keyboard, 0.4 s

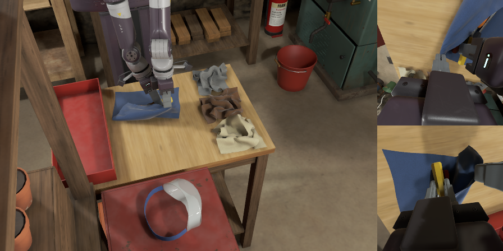R -144 1026 1069, 35 92 -16, 24 -26 -94, 21. L -104 976 1006, 2 99 -10, -20 11 97, 1. Base. Camera 1874, -2 74 68, 100 3 0

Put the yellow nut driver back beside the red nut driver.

R> a6 f1 s7 e5 x5
